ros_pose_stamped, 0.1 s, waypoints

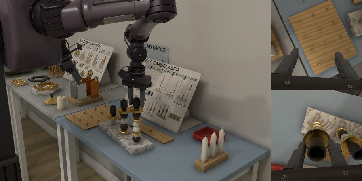R 403 -190 207, -1 0 -100, -28 96 0, 42. L 392 247 197, 38 -23 -90, -51 -86 0, 70. Base. Camera -393 -1138 709, 60 72 -34, 77 -64 0
right_pose: {position: {x: 0.4032, y: -0.1904, z: 0.2067}, orientation: {x: 0.140, y: -0.990, z: 0.000, w: 0.003}}
right_gripper: {position: 0.0423}
left_pose: {position: {x: 0.3923, y: 0.2470, z: 0.1972}, orientation: {x: 0.939, y: -0.256, z: 0.220, w: 0.062}}
left_gripper: {position: 0.0701}
base: {forward: 0.0000, left: 0.0000, turn_left: 0.000}

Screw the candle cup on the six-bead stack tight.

right_pose: {position: {x: 0.4035, y: -0.1908, z: 0.2069}, orientation: {x: 0.458, y: -0.889, z: 0.000, w: -0.001}}
left_pose: {position: {x: 0.3926, y: 0.2459, z: 0.1976}, orientation: {x: 0.939, y: -0.256, z: 0.220, w: 0.061}}
base: {forward: 0.0005, left: -0.0003, turn_left: 0.000}
